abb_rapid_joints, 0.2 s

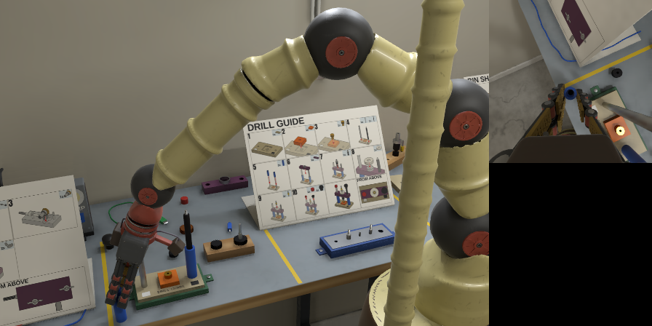R joints -63 14 34 85 0 25 -1, 341 609 74, 16 32 -93, 89 -45 0, 22. Torso joints 178. Base. Camera -503 656 765, 83 -33 -44, -39 -92 -3
MoveAbsJ [-62.9,14.3,34.4,85.3,0.3,24.6,-0.6], vmax, fine, tool0;
g_MoveTo 22.0;
Set_torso [178.0];
Set_base [0.0,0.0,0.0];

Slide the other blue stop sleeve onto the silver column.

MoveAbsJ [-62.9,13.3,33.6,85.3,0.3,26.2,-0.6], vmax, fine, tool0;
g_MoveTo 13.0;
Set_base [0.1,0.1,0.0];
